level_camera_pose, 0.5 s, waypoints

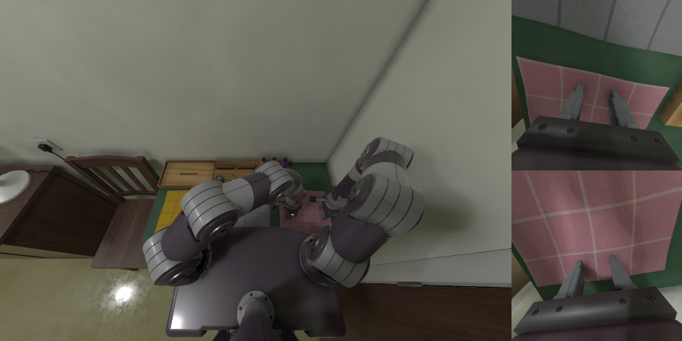R 335 840 282, 0 100 0, 0 0 100, 45. L 156 840 284, 0 100 0, -1 0 100, 46. Base. Head 0 58. Camera 853, 0 85 53, 100 0 0
R584710320500600500500500600045 L539710321500600500499500600046 B500500500 E500500

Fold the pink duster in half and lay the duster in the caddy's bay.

R584711320500600500500500600038 L539711321499600499499501600039
